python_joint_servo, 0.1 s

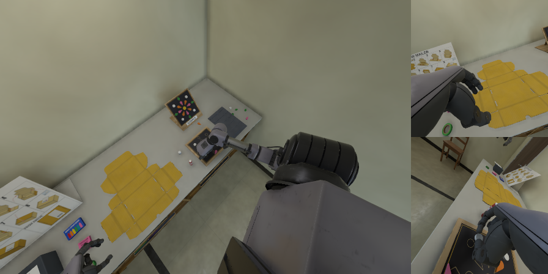R joints -16 22 106 54 -71 -64, 328 -286 816, 0 0 -100, 44 90 0, 5, tips 15 30 109, 22 56 110, 5 44 63, -12 43 56, -28 40 51. L joints -4 31 125 46 -75 16, 439 281 1013, -7 -34 -94, -98 18 1, 50, tips 15 -14 124, 23 -79 125, 5 -79 125, -11 -41 66, -27 -38 59. Torso joints 569. Base. Head -60 65. Camera 190 -53 1660, 21 -37 -90, -87 -50 0
right.servo_j([-0.274, 0.392, 1.852, 0.943, -1.235, -1.113])
right.gripper.move(0.005)
right.move_thumb(0.015, 0.030, 0.109)
right.move_index(0.022, 0.056, 0.110)
right.move_middle(0.005, 0.044, 0.063)
right.move_ring(-0.012, 0.043, 0.056)
right.move_little(-0.028, 0.040, 0.051)
left.servo_j([-0.078, 0.544, 2.174, 0.795, -1.311, 0.286])
left.gripper.move(0.050)
left.move_thumb(0.015, -0.014, 0.124)
left.move_index(0.023, -0.079, 0.125)
left.move_middle(0.005, -0.079, 0.125)
left.move_ring(-0.011, -0.041, 0.066)
left.move_little(-0.027, -0.038, 0.059)
torso.move(0.569)
base.move(0.000, 0.000, 0.000)
head.move(-1.050, 1.130)

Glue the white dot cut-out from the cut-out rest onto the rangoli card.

right.servo_j([-0.278, 0.401, 1.832, 0.956, -1.218, -1.131])
right.gripper.move(0.000)
right.move_thumb(0.016, 0.037, 0.106)
right.move_index(0.021, 0.049, 0.106)
right.move_little(-0.027, 0.040, 0.051)
left.servo_j([-0.078, 0.543, 2.174, 0.794, -1.311, 0.285])
left.move_index(0.023, -0.078, 0.125)
left.move_middle(0.005, -0.080, 0.125)
left.move_ring(-0.012, -0.040, 0.065)
